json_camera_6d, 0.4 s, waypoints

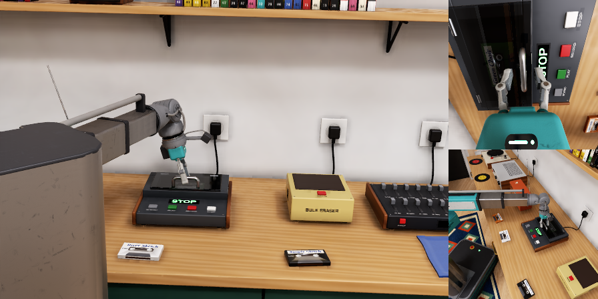R -110 79 1616, 26 92 28, -4 30 -95, 36. Camera 663, 2 -95 -30
{"arm": {"position": [-0.110, 0.079, 1.616], "rotation": [0.965, -0.237, -0.110, -0.036, 0.299, -0.953], "gripper": 0.036}}

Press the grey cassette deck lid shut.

{"arm": {"position": [-0.113, 0.062, 1.602], "rotation": [0.866, -0.466, -0.180, -0.036, 0.301, -0.953], "gripper": 0.070}}
